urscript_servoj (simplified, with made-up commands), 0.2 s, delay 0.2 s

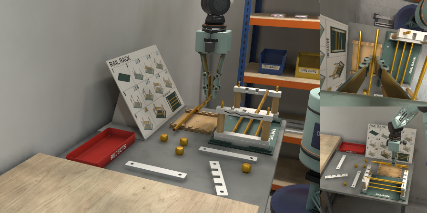R joints 30 26 117 1 39 -52, 582 -321 920, -2 2 -100, -36 93 3, 10. Torso joints 14. Base. Camera 1700 452 1316, -69 -65 -32, -69 72 3
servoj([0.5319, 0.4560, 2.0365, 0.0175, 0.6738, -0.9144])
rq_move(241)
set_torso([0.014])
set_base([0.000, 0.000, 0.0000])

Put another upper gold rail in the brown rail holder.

servoj([0.5501, 0.5628, 2.0578, -0.0035, 0.5221, -0.9166])
rq_move(255)
set_base([0.000, 0.000, 0.0001])
